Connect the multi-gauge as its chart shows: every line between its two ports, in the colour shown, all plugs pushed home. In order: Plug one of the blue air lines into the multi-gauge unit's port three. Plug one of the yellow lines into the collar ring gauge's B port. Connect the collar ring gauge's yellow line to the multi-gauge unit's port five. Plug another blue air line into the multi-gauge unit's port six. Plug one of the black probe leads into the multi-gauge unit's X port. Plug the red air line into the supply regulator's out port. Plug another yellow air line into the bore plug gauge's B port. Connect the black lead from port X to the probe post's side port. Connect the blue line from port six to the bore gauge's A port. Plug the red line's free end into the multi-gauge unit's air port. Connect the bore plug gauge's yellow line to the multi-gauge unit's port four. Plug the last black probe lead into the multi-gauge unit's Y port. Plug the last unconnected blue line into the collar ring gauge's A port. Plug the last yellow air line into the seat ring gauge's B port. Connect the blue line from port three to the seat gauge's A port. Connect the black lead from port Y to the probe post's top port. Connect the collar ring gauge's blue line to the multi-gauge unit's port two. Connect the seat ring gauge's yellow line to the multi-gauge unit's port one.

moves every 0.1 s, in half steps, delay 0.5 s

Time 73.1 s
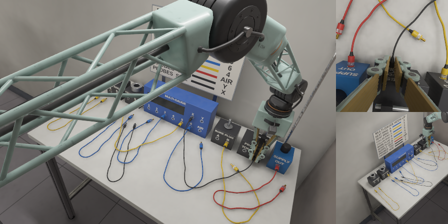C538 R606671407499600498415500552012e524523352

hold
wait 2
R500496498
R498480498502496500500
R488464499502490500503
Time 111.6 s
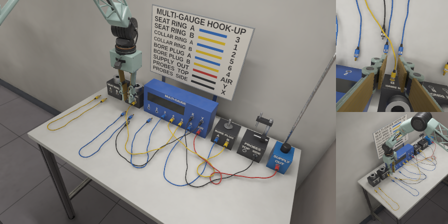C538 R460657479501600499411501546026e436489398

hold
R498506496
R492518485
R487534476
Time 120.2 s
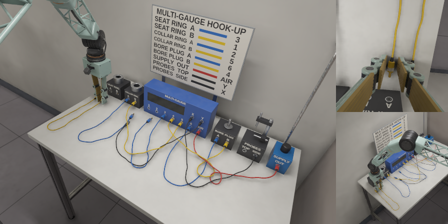C538 R420679504500600500417500556027e412516417

hold
hold
hold
hold
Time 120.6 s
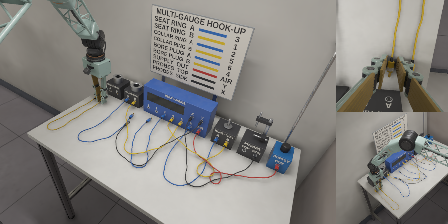C538 R420679504500600500417500556018e412516417

R508488499
R516474500500498500500
R526466499500496500500
R534468500500496500500
R540480502
R542490503498498500500
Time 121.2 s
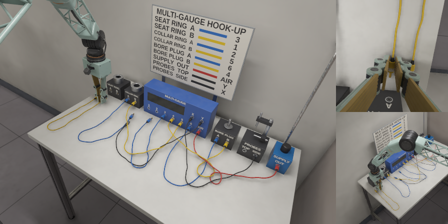C538 R421679504500600500417500556013e412516417

R536500502498496500500
R528504503
R516504502
R506502501
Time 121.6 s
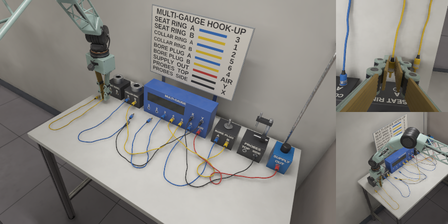C538 R427672504500600500416500554013e415511415

hold
hold
hold
R504500504
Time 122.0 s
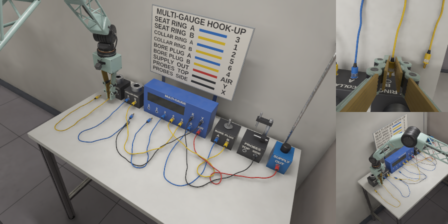C538 R434672504500600499415500552013e420513414

R507498507
R509498511
R508498515502500500500
R508500515
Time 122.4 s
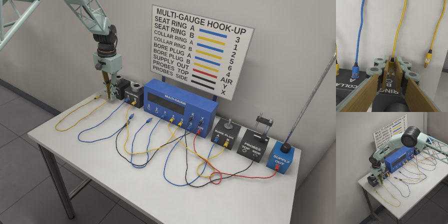C538 R434672504500600499415500552013e420513414

R510502517
R510500517
R510500517
R512500521
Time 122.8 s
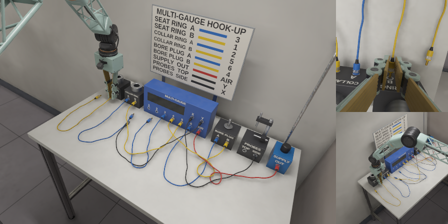C538 R436672506500600499415500552013e421514415

R513500524
R507500511
R502500504
hold
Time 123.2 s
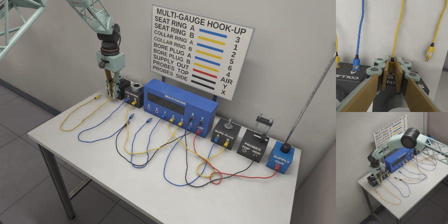C538 R437672508499600499415500552013e422517416

R502498504
hold
hold
R500500500500500500500
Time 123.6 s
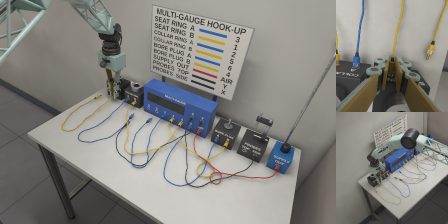C538 R438672509499600499415500552013e422519416

hold
hold
hold
R500500500500500500510
